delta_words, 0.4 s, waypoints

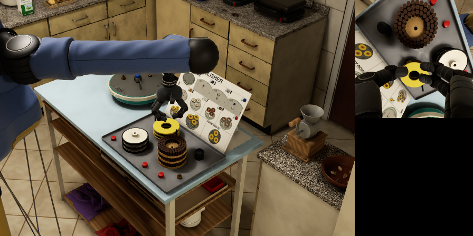R -25 1238 1732, 0 100 1, -99 0 -12, 24, tips 0 -24 159, 15 23 161, -15 22 161. Base. Camera 1393, 0 58 81, 100 -1 0

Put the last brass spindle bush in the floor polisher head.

R right 33 down 15 near 143 ccw 13 open 1t500500500i500500500m500500500 B500500500
